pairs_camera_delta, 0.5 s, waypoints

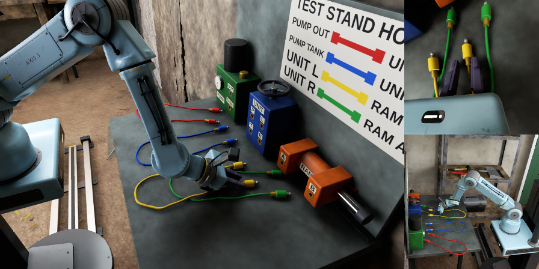R 93 127 710, 84 36 40, 12 60 -79, 22. Base. Camera 551, -2 -80 -60

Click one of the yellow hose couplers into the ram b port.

position x=+2 y=+5 z=+4 rotation rx=+0.0 ry=+0.1 rz=-0.1 grip=-22 | base forward=+0 left=+0 turn_left=+0.0
